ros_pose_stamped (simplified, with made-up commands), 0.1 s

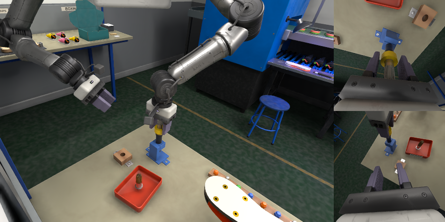R 256 -174 1045, 44 62 -64, 82 -57 0, 36. L 368 -19 976, 0 0 -100, -87 -49 0, 46. Base. Camera 858 -296 1430, -71 43 -56, 47 88 8
right_pose: {position: {x: 0.2563, y: -0.1742, z: 1.0448}, orientation: {x: -0.804, y: -0.419, z: -0.375, w: 0.193}}
right_gripper: {position: 0.0355}
left_pose: {position: {x: 0.3685, y: -0.0190, z: 0.9759}, orientation: {x: 0.863, y: -0.504, z: 0.000, w: 0.002}}
left_gripper: {position: 0.0459}
base: {forward: 0.0000, left: 0.0000, turn_left: 0.000}

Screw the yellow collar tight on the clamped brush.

right_pose: {position: {x: 0.2563, y: -0.1746, z: 1.0450}, orientation: {x: -0.804, y: -0.419, z: -0.375, w: 0.192}}
left_pose: {position: {x: 0.3685, y: -0.0190, z: 0.9759}, orientation: {x: 0.922, y: -0.387, z: 0.000, w: 0.002}}
base: {forward: -0.0001, left: 0.0000, turn_left: 0.000}
